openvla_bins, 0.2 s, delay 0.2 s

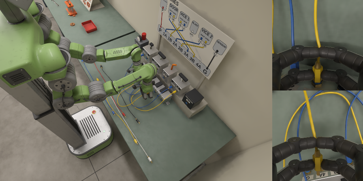R 63 28 1091, -1 54 84, -29 -81 51, 0, tips 19 -7 131, 18 4 130, -18 12 130, -18 -12 130. L 29 -85 1262, 15 74 66, -51 -52 69, 0, tips 19 6 131, 18 -4 130, -18 -11 129, -18 12 129. Base. Camera 1049, 2 -54 -84

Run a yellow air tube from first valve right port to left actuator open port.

128 128 128 128 128 128 0 128 128 128 128 128 128 128 128 128 128 128 128 127 129 128 128 128 128 27 128 145 136 128 106 138 128 110 137 128 146 137 128 128 128
